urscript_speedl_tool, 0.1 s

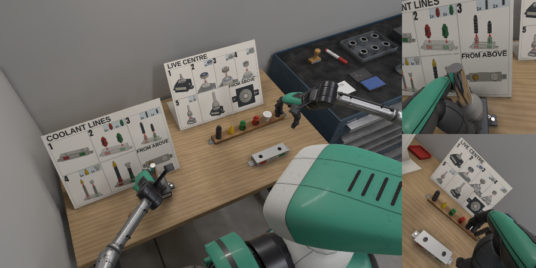R 296 838 743, 0 100 -1, -50 1 86, 58, tips 14 10 124, 24 83 125, 6 83 125, -10 40 66, -21 39 59. L -171 1004 583, 30 89 34, 74 0 -67, 50, tips 16 -14 125, 24 -78 126, 6 -80 125, -10 -43 56, -22 -42 51. Base. Camera 1932, -1 78 63, 100 1 0

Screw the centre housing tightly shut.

speedl(in_tool([0.000, 0.000, 0.000, 0.00, 0.00, 0.00]), a=5) # right
rq_move(102) # right
set_thumb([0.000, 0.000, 0.000]) # right
set_index([0.000, 0.000, 0.000]) # right
set_middle([0.000, 0.000, 0.000]) # right
set_ring([0.000, 0.000, 0.000]) # right
set_little([0.000, 0.000, 0.000]) # right
speedl(in_tool([0.000, 0.000, 0.000, 0.00, 0.00, 0.00]), a=5) # left
rq_move(163) # left
set_thumb([0.012, 0.052, 0.019]) # left
set_index([0.012, -0.031, 0.005]) # left
set_middle([0.007, -0.023, 0.004]) # left
set_ring([0.000, 0.000, 0.000]) # left
set_little([0.000, 0.000, 0.000]) # left
set_base([0.000, 0.000, 0.00])
